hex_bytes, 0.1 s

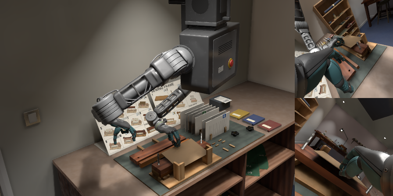R 108 939 1527, 34 81 -48, 52 -59 -62, 3, tips 15 35 125, 23 52 125, 7 53 124, -10 43 56. L -177 858 1471, 0 100 0, -96 0 -30, 86, tips 15 4 124, 24 -97 125, 6 -97 125, -10 -40 66. Base. Camera 1059, -2 39 92, 100 6 0

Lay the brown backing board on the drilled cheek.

8017DB8237E9802803FF380080080080480D80780981080D80080080080080080080080080019A800800800800800800800800800800800800800800800
